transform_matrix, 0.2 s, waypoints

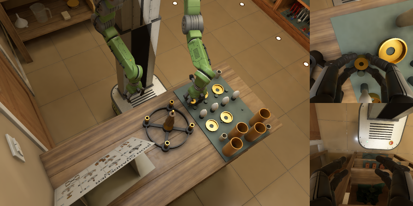R 172 -185 702, 0 0 -100, -8 100 0, 70, tips 18 -43 147, 18 43 147, -18 43 147, -18 -43 147. L 452 21 888, 0 0 -100, 21 98 0, 17, tips 18 16 147, 18 -17 146, -18 -17 147, -18 17 147. Base. Camera 833 -576 2029, -36 31 -88, 53 84 8
right matrix: -0.997 -0.082 0.002 0.172 -0.082 0.997 -0.003 -0.185 -0.002 -0.004 -1.000 0.702; gripper: 0.070; thumb: 0.018 -0.043 0.147; index: 0.018 0.043 0.147; middle: -0.018 0.043 0.147; ring: -0.018 -0.043 0.147
left matrix: -0.977 0.214 -0.004 0.452 0.214 0.977 0.003 0.021 0.005 0.002 -1.000 0.888; gripper: 0.017; thumb: 0.018 0.016 0.147; index: 0.018 -0.017 0.146; middle: -0.018 -0.017 0.147; ring: -0.018 0.017 0.147
base: 0.000 0.000 0.000

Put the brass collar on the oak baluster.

right gripper: 0.071
left matrix: -0.978 0.207 0.001 0.452 0.207 0.978 0.004 0.021 0.000 0.004 -1.000 0.888; gripper: 0.000; thumb: 0.019 0.010 0.147; index: 0.018 -0.012 0.146; middle: -0.018 -0.011 0.147; ring: -0.018 0.012 0.147
base: 0.001 0.000 0.000
